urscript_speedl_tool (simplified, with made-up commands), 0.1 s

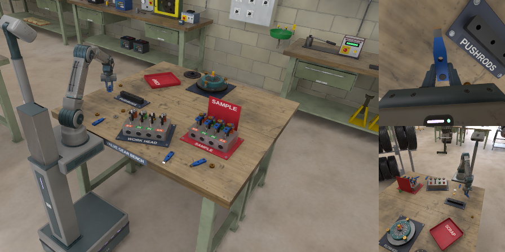R -538 974 1927, 0 100 -1, 99 0 17, 24. Base. Camera 2050, 3 55 83, 100 -6 0

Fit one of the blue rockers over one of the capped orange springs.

speedl(in_tool([-0.209, 0.084, -0.080, 0.01, -0.03, 0.15]), a=5)
rq_move(224)
set_base([0.000, 0.000, 0.00])
